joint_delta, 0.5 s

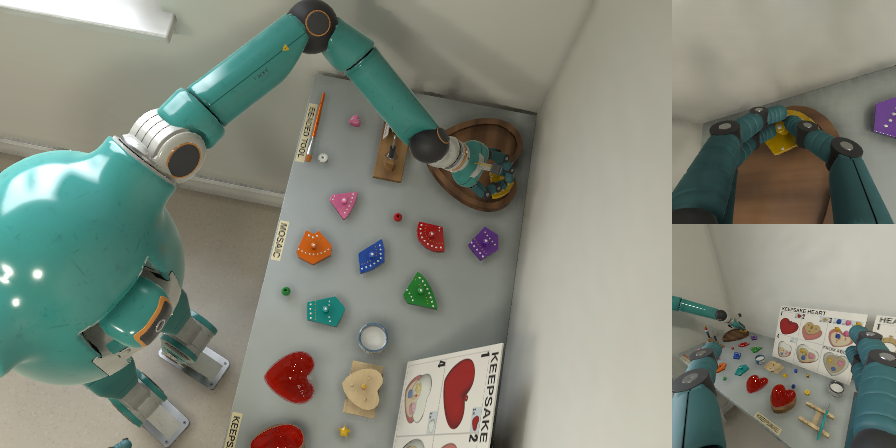R joints 15 60 29 135 112 -51 76, 365 -201 379, 50 86 -7, 86 -51 -1, 126, tips 0 -75 146, 12 74 147, -12 74 147. L joints 31 98 -51 93 -136 37 -41, 471 672 61, 56 45 -69, 24 -89 -38, 2, tips 0 9 145, 12 -5 145, -12 -15 147. Torso joints 483. Base. Camera 601 -98 1592, -21 30 -93, 79 61 2

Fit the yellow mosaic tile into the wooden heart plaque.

L489491500502475500521498t500498499i500500500m500505499 B500500500
